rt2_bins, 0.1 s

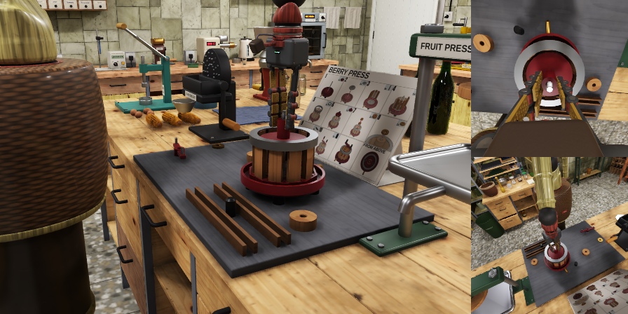R 527 -317 1015, -1 0 -100, 0 -100 0, 28. Base. Camera -98 -1048 1234, 53 79 -31, 83 -56 0

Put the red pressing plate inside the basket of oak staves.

0 128 128 118 128 128 128 255 128 128 128
